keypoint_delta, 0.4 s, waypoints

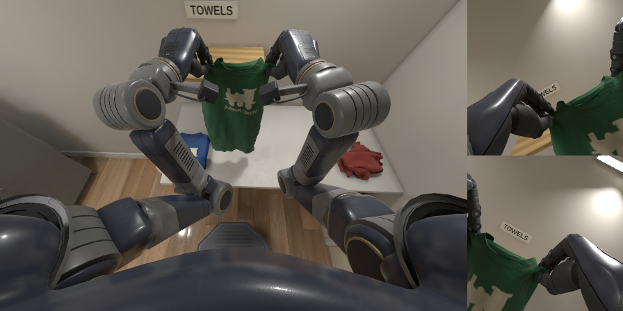R 91 219 382, -24 69 68, -3 -71 70, 1, tips 17 37 124, 20 54 127, 4 51 126, -13 47 121, -28 49 109. L -68 218 387, 26 69 67, -7 71 -70, 0, tips 17 -38 124, 24 -52 126, 4 -51 125, -12 -47 122, -27 -49 109. Base. Head 0 60. Camera 695, 0 87 50, 100 0 0

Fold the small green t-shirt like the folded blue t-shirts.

R496499499501498504501504498t501528487i500479491m500492495r500500500l500500500 L496500499501500501501500501t502473487i495518492m500508495r500499500l500500500 B504477500 E500499
